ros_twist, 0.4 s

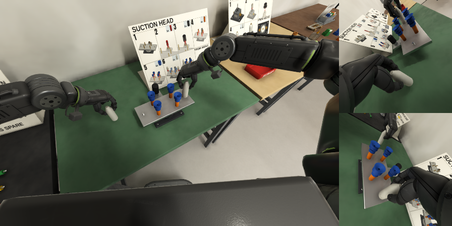R 504 -98 125, -1 1 -100, 32 95 1, 20, tips 13 21 105, 20 54 106, 5 52 105, -8 36 47, -18 35 43. L 422 216 96, 0 0 -100, -71 70 0, 19, tips 12 -20 104, 20 -54 105, 6 -50 105, -8 -33 52, -18 -33 47. Base. Camera 122 -3 510, 54 -4 -84, -7 -100 0

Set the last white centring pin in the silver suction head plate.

right_twist: {linear: {x: 0.000, y: 0.000, z: 0.000}, angular: {x: 0.00, y: 0.00, z: 0.00}}
right_gripper: {position: 0.005}
right_thumb: {thumb_x: 0.000, thumb_y: 0.000, thumb_z: 0.000}
right_index: {index_x: 0.000, index_y: 0.000, index_z: 0.000}
right_middle: {middle_x: 0.000, middle_y: 0.000, middle_z: 0.000}
right_ring: {ring_x: 0.000, ring_y: 0.000, ring_z: 0.000}
right_little: {little_x: 0.000, little_y: 0.000, little_z: 0.000}
left_twist: {linear: {x: -0.012, y: -0.195, z: 0.104}, angular: {x: 0.01, y: 0.00, z: -0.12}}
left_gripper: {position: 0.004}
left_thumb: {thumb_x: 0.004, thumb_y: -0.014, thumb_z: -0.002}
left_index: {index_x: 0.000, index_y: 0.005, index_z: -0.001}
left_middle: {middle_x: -0.001, middle_y: 0.004, middle_z: -0.001}
left_ring: {ring_x: 0.000, ring_y: 0.000, ring_z: -0.006}
left_little: {little_x: 0.000, little_y: 0.000, little_z: -0.007}
cmd_vel: {linear: {x: 0.000, y: 0.000}, angular: {z: 0.000}}
